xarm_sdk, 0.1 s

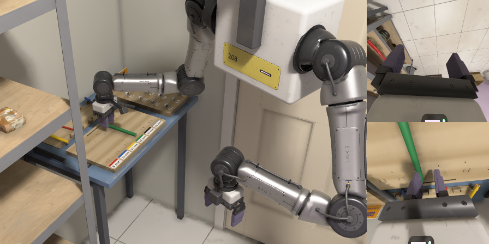R 224 -571 861, 0 -1 -100, 93 36 0, 28. L 275 111 932, 0 0 -100, 0 100 0, 94. Base. Camera 1010 742 1903, -55 -61 -57, -75 66 2
right.set_servo_cartesian([224.4, -571.4, 861.2, -179.7, 0.3, 111.3])
right.set_gripper_position(249)
left.set_servo_cartesian([274.7, 110.5, 932.5, -180.0, 0.0, 180.0])
left.set_gripper_position(850)
base.move(0.0, 0.0, 0.0)

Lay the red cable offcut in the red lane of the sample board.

right.set_servo_cartesian([257.5, -611.1, 862.1, -179.7, 0.3, 112.8])
left.set_servo_cartesian([274.7, 110.4, 932.8, -180.0, 0.0, 180.0])
